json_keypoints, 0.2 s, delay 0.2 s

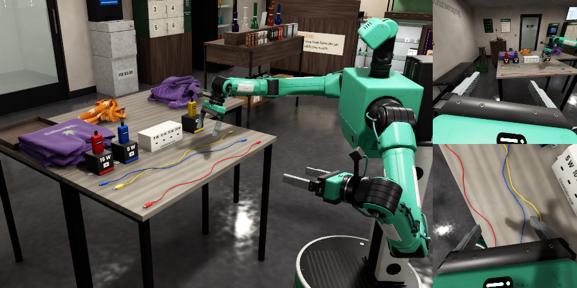R 728 -112 141, 31 24 -92, 61 -79 0, 110. L 451 621 301, 78 -62 -7, -62 -76 -21, 110. Base. Camera 641 1533 772, 2 -92 -39, -100 -3 1
{"right": {"points": [691.3, -140.4, 251.2, 688.2, -60.9, 140.3, 768.1, -163.4, 140.8]}, "left": {"points": [356.6, 695.3, 309.7, 410.7, 571.9, 287.7, 490.8, 670.6, 314.9]}, "base": [0.0, 0.0, 0.000]}

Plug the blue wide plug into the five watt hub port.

{"right": {"points": [690.8, -141.3, 251.6, 687.7, -61.8, 140.6, 767.6, -164.3, 141.1]}, "left": {"points": [356.0, 693.5, 310.5, 410.1, 570.2, 288.5, 490.1, 668.9, 315.9]}, "base": [7.1, 7.6, 0.000]}
